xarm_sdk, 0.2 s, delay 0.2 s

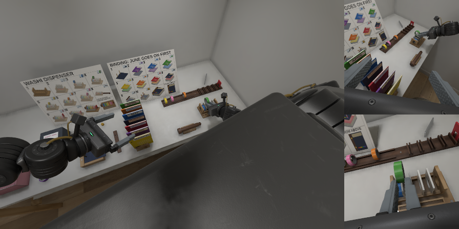R 400 -471 904, 78 -12 -62, -16 -99 -1, 13. L 378 26 1159, 29 -80 -53, -95 -30 -6, 110. Base. Camera 107 -33 1605, 43 -25 -87, -50 -87 0
right.set_servo_cartesian([399.8, -470.6, 904.1, -179.3, -51.7, -9.8])
right.set_gripper_position(104)
left.set_servo_cartesian([378.0, 26.2, 1159.0, -173.1, -57.9, -78.5])
left.set_gripper_position(850)
base.move(0.0, 0.0, 0.0)

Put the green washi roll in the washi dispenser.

right.set_servo_cartesian([378.8, -473.1, 891.7, -179.9, -53.7, -9.4])
right.set_gripper_position(3)
left.set_servo_cartesian([378.1, 26.1, 1158.9, -173.0, -57.9, -78.5])
base.move(-0.1, 0.0, 0.0)
